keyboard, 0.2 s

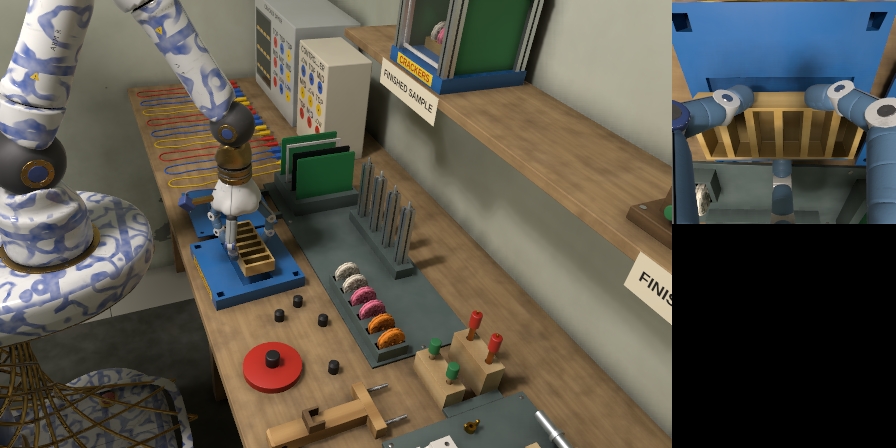R -139 673 845, 1 100 1, 6 -1 100, 60, tips 0 -34 145, 26 11 144, -45 24 147. Base. Camera 737, 4 59 81, 100 -7 0

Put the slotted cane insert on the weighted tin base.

> a2 f9 w1 i2 l2 x15
